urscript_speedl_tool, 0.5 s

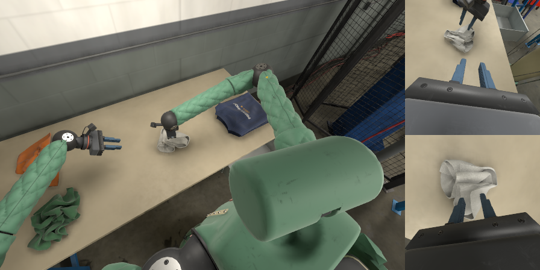R -111 906 625, -8 95 30, -26 -31 91, 35. L -342 803 474, 76 57 31, 37 2 -93, 30. Base. Camera 1828, 7 82 57, 100 -9 0

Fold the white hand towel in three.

speedl(in_tool([-0.009, 0.008, 0.009, 0.02, -0.01, 0.05]), a=5) # right
rq_move(174) # right
speedl(in_tool([0.000, 0.000, 0.000, 0.00, 0.00, 0.00]), a=5) # left
rq_move(185) # left
set_base([0.000, 0.000, 0.000])
